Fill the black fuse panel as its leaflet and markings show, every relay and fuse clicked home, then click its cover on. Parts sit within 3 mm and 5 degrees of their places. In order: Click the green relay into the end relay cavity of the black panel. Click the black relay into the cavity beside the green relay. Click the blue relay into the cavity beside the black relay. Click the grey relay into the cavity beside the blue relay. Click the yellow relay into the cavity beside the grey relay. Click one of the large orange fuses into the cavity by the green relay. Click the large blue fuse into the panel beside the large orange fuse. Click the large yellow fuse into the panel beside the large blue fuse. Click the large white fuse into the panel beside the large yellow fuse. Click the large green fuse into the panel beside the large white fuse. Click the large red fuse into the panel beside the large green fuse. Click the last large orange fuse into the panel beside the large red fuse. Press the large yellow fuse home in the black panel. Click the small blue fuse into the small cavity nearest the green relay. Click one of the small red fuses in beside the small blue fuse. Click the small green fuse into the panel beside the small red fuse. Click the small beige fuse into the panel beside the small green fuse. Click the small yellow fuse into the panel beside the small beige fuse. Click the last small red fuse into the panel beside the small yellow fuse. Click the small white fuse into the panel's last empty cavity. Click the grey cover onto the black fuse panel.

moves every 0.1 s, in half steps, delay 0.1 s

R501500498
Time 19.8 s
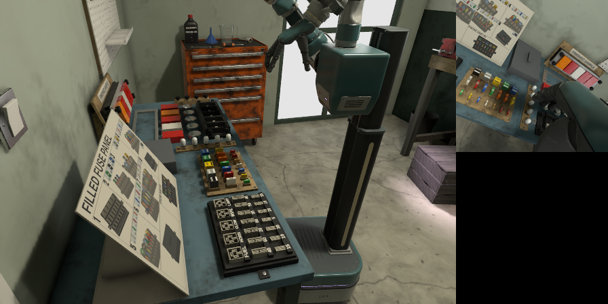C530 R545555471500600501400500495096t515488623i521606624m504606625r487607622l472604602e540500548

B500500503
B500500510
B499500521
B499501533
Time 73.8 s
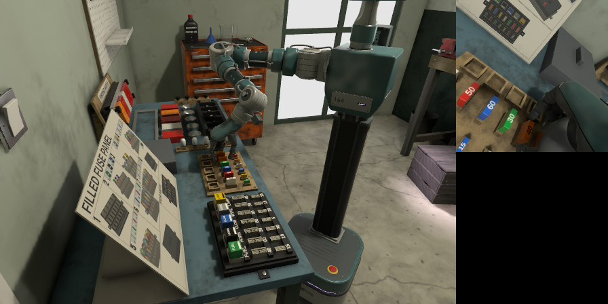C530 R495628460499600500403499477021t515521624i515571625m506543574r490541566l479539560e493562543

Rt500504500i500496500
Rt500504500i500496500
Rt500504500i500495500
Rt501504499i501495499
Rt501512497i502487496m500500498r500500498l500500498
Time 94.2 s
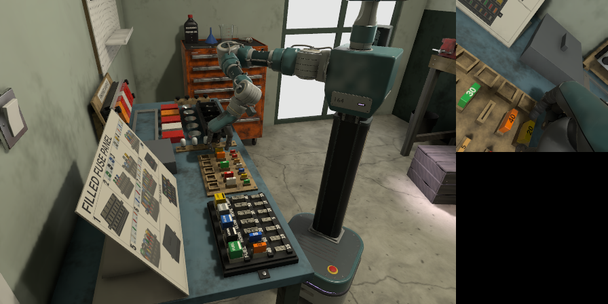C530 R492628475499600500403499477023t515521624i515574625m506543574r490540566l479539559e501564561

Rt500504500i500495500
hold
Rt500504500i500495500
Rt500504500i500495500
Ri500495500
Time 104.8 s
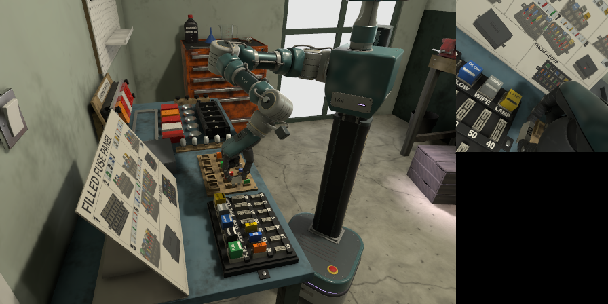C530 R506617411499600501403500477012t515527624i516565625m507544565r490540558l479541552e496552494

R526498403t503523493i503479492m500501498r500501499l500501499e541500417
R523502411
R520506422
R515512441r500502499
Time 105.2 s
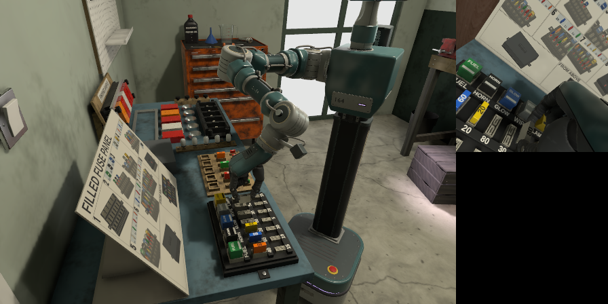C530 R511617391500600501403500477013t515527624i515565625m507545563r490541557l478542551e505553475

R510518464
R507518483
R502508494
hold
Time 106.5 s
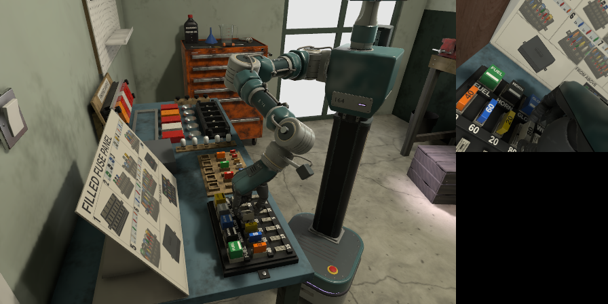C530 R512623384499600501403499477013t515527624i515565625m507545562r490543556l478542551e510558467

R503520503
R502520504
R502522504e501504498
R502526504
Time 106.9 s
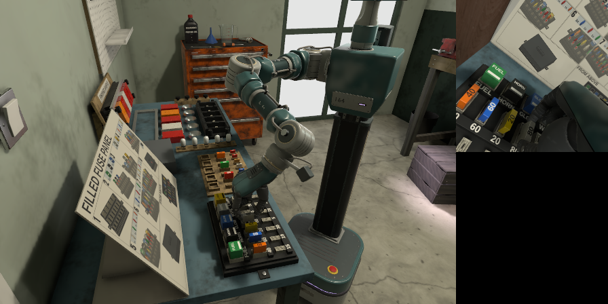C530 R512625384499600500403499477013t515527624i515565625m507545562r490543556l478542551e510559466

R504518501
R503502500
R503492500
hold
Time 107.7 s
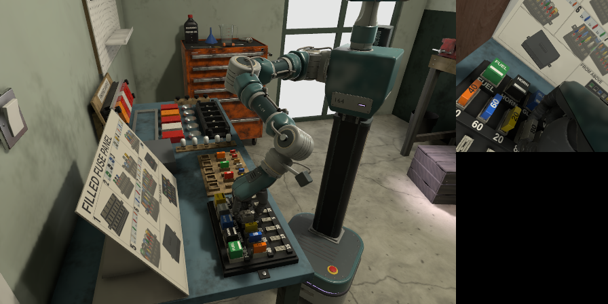C530 R512627384499600501403500477013t515527624i515564625m507545562r490543556l478542551e510559466

Rt500500499i500501500
R503496500t500500499i500501499
R503492503t500499500i500501500
R503476503t501496500i500505500m500500502r500499501l500499501
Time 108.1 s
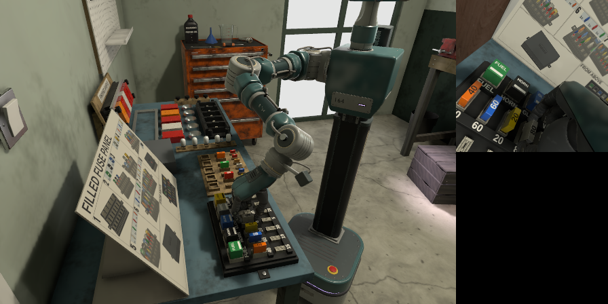C530 R512627384499600501403499477016t515524624i515567625m507545562r490543556l478542551e511559466

R502462507t500495500i500507500m500499506r500499502l500500503
R497458527t500496500i500505500r500498506l500499504
R492466552t500499500m500500506r500499504l501497504
R486480576m500500506r500497504l501498505e460482561
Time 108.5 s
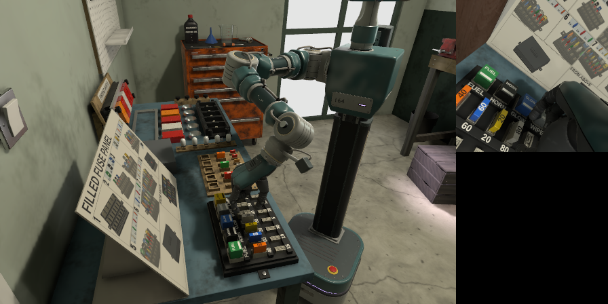C530 R512620387499600501403499477023t515520624i515573625m507544568r490541560l478541554e509556469

R483494592m500500505r500498503e455486575
R479500599r500499503e456492584
R479500599m500500502l500500502e460494588
R481498598
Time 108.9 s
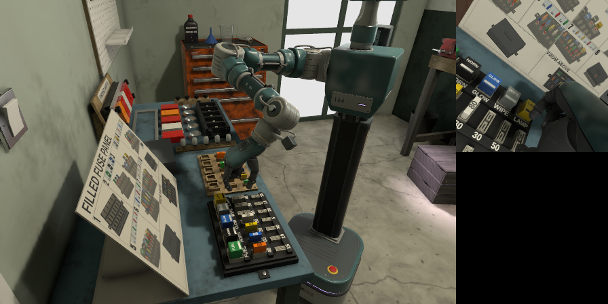C530 R507618407499600500403499477023t515520624i515573625m507544573r490539564l479539558e499552485

R481498598r500501501
R481500598r500501501
R481500598500500500500r500501501
R481500600r500500501
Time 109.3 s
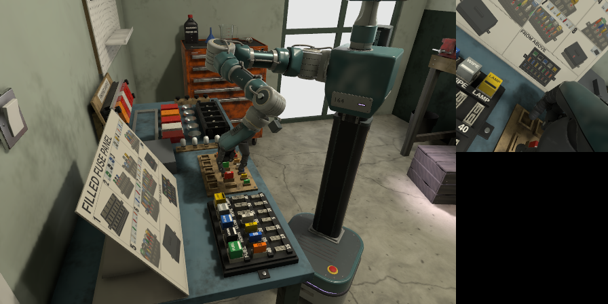C530 R502618428499600500403499477023t515521624i515573625m507543574r490540565l478539560e493553505

R481500598e494508607
R484506585e500510594
R489514567e504512578
R493524544
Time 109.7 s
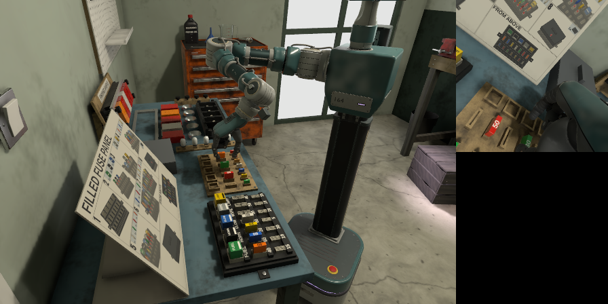C530 R498619448499600500403498477023t515521624i515573625m507543574r490540566l479539560e491555527

R497526521
R501518508
hold
hold
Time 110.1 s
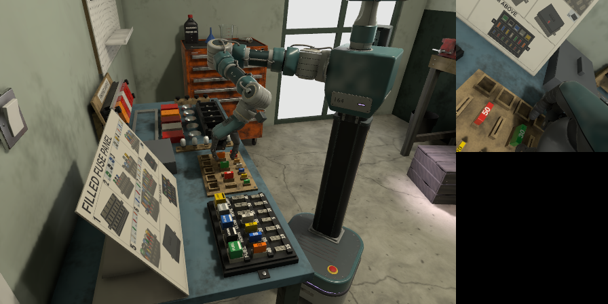C530 R497623452499600500403499477023t515521624i515573625m507543574r490540566l479539560e492557533

hold
R503512500
R503524500
R503526500
R503520500
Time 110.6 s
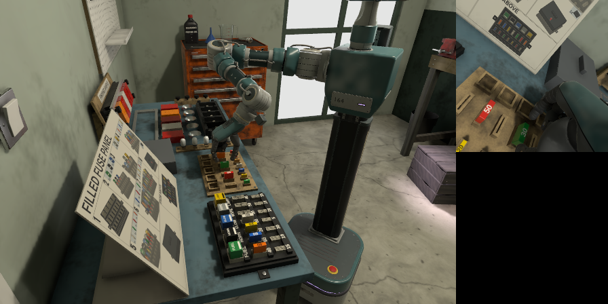C530 R497626452499600500403499477023t515521624i515573625m507543574r490540566l479539560e491558533

R503510500
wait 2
Rt500502500i500499500
Rt500504500i500497500
Rt500504500
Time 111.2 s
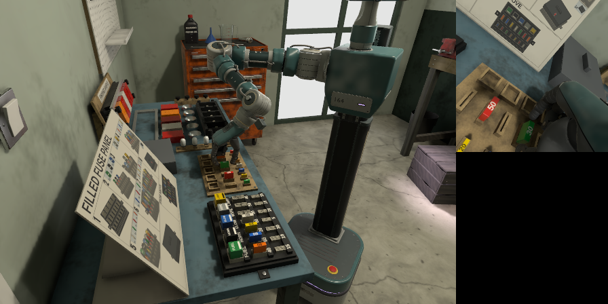C530 R497628452499600500403499477022t515521624i515573625m507543574r490540566l479539560e491559532

Rt500504500i500497500
Rt500504500i500497500
Ri500497500
Rt500503500i500497500
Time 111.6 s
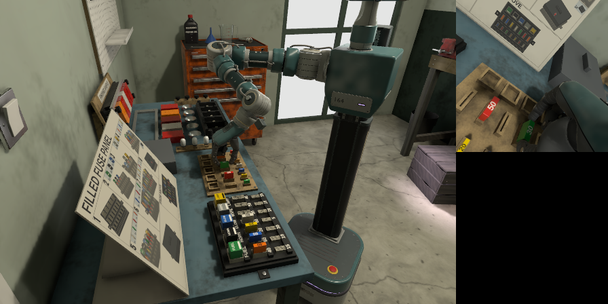C530 R497628452499600500403499477016t516526624i515570625m507543574r490540566l479539560e491559532

Rt500499500i500499500
Rt500507498i501494499m500500499r500500499l500500499
Rt501516495i502486496m500500497r500500497l501500497
R502496501t502522493i503479494
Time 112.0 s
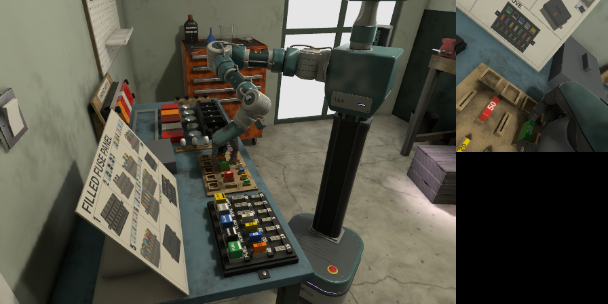C530 R497628452499600500403499477014t516527624i515569625m507543574r490540566l478539560e491559532

R503478500m500500497r500500497
R503458497i503480494m500500497r500500497l501500497
R507444483m500500497e501476490
R513444461m500500497r500500497e498468466
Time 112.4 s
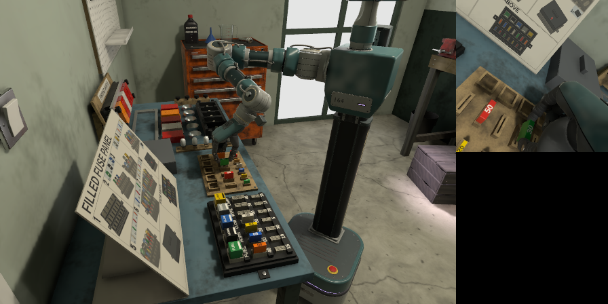C530 R497624452499600500403499477012t515529624i516567625m507544570r491540562l479539556e491558533

R518462431m500500497r500500497l500500498
R524484406
R526496395m500500497r499501498l500500498
R527498393
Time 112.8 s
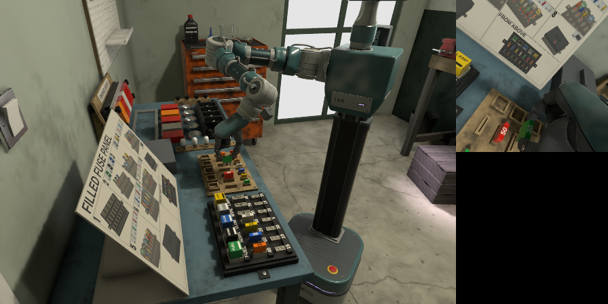C530 R500616438499600500403499477012t515529624i516567625m507544567r491540559l479539553e491553518

R527498396498500499500e519492400
R526498398m500501498r500501499l500501499
R526498398
R526500398
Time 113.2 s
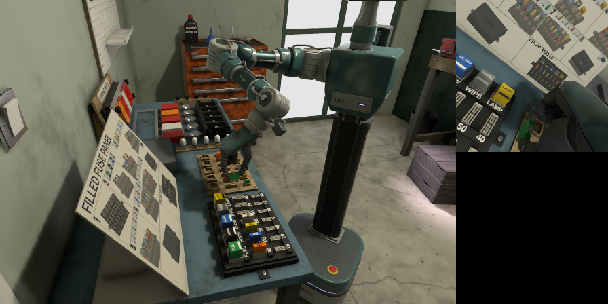C530 R505616416500600501403500477012t515529624i516567625m507544564r490540557l479540552e495551495

R524504409r500501499l500501499
R521506425e535506433
R515516449
R509520471t503520493r499502499l500501500
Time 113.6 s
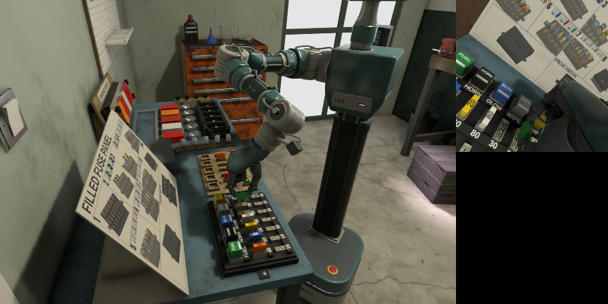C530 R510618396500600501403500477012t515529624i516567625m507545563r490541556l478541551e503553477

R505514488
R503504497
hold
hold
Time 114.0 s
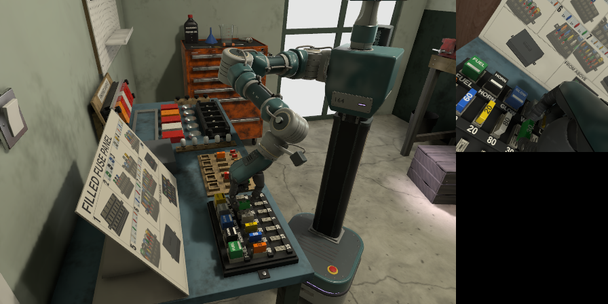C530 R511621392500600500403500477012t516529623i516567625m507545563r490543556l478542551e505555474

R502502501502500501500
R503506503502502501500
R504508501502502501500
R503510500
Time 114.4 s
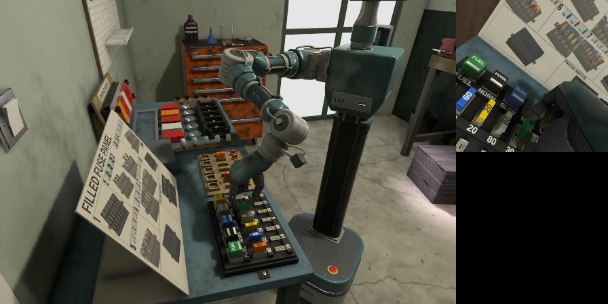C530 R511622392499600501402500478012t516529623i516567625m507545563r490543556l478542551e505555473

R502514501
R502516501
R503518503
R503520503
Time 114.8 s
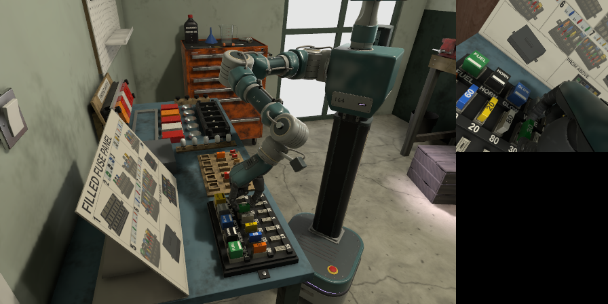C530 R511624392499600501402499478012t516529623i516567625m507545563r490543556l478542551e506557473

R502520504
R502522504
R502524504
R502524504
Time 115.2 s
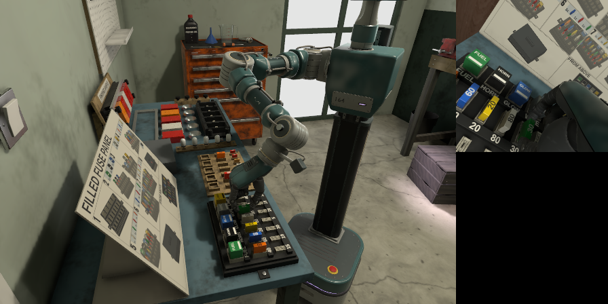C530 R511625392499600500402499478012t516529623i516567625m507545563r490543556l478542551e506557473

R503514503
R502506501
hold
R502506501
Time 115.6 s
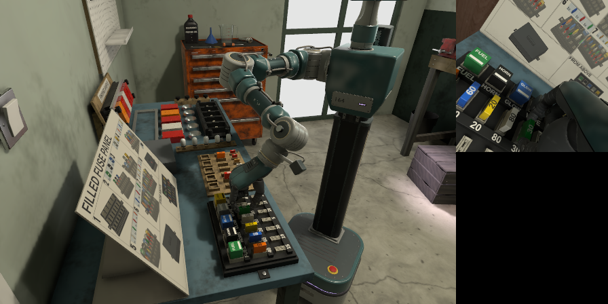C530 R511626392499600501402499478012t516529623i516567625m507545563r490543556l478542551e506558473

Rt503520494i502480493
hold
Rt502515496i501485495
R502502501t501505499i501495499
R503500503t500500499i501501501
R503498503t500499500i501502501
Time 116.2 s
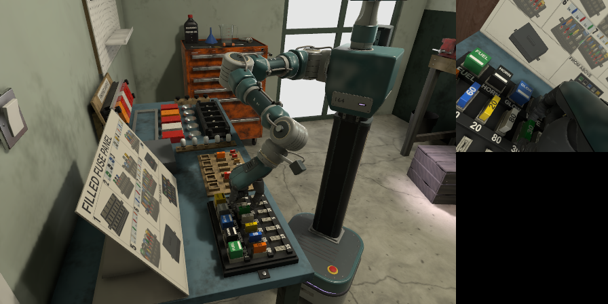C530 R511626392499600501403499478013t516528624i516567625m507545563r490543556l478542551e506558473

Rt500499500i500502500
R502496501t500498500i500502499
R502492501t500497500i500503500
R503478503i500502500e500484503
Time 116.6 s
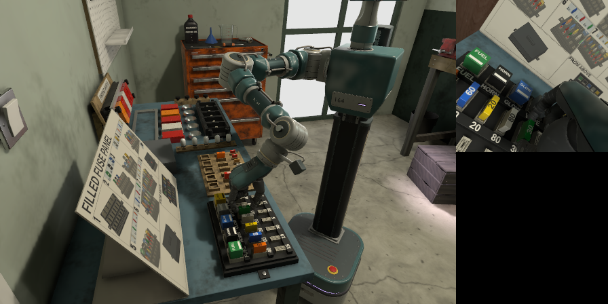C530 R511625392499600501402499478017t516525623i516570625m507545563r490543556l478542551e506558473

R502466510t500498500m500500502r500499501l500499501
R498464530t500497501m500499506r500499502l500500503
R491474553i499501500m500498507r500498506l500499504
R485486575m500499507r500499504l501498506
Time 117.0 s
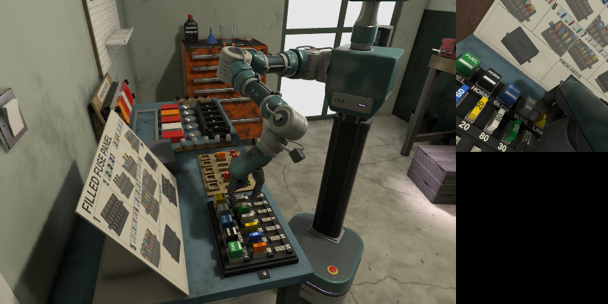C530 R510619396499600501402499478020t516522624i516572625m507544567r490542557l478542553e504554476

R482496588t499499500m499500505r500499507
R482500590i500501500m499501504l501500502e466494582
R482500590500498500500r500499504l501500502e470494586
R482500590r500500502e473498591
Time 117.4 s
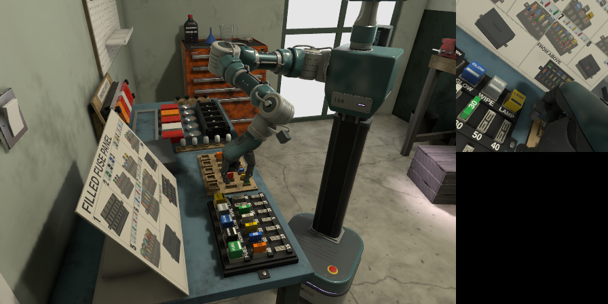C530 R505618415499600500403499478022t515521624i515573625m506543573r490541565l478540558e496552492

R483502589
R485508577500500500500l500499501
R487516563
R494522540
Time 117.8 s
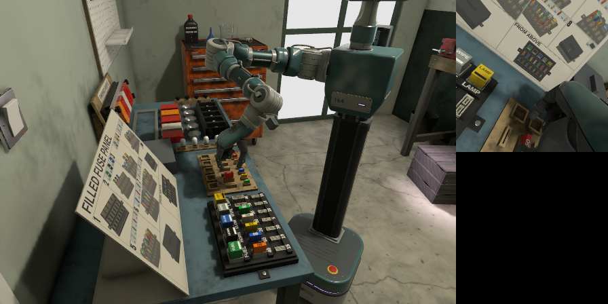C530 R501619432499600500403499477023t515521624i516573625m506544574r490541566l479539559e492553510

R498524520
R500518506
hold
hold
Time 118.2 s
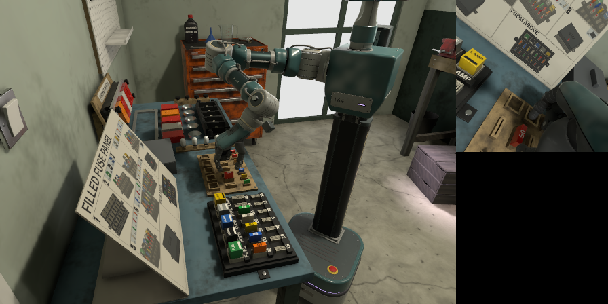C530 R500623436499600500403499477023t515521624i516573625m506544574r490541566l478539560e491556516

hold
R503510503
R503522503500498500500
R502524501
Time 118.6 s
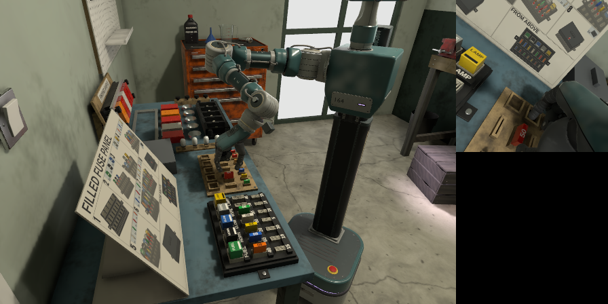C530 R500625437499600500403499477023t515521624i516573625m506544574r490541566l478539560e491556515

R503520500e500504497
R503512500
hold
hold
